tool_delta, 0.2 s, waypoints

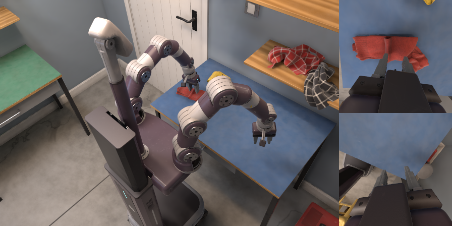R 328 1114 749, 9 99 10, 99 -8 -10, 50. L 37 1237 1227, 15 99 2, 78 -11 -62, 42. Base. Camera 2066, -7 76 65, 100 9 0

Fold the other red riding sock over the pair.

R500500500 L501484519502501487500 B500500500
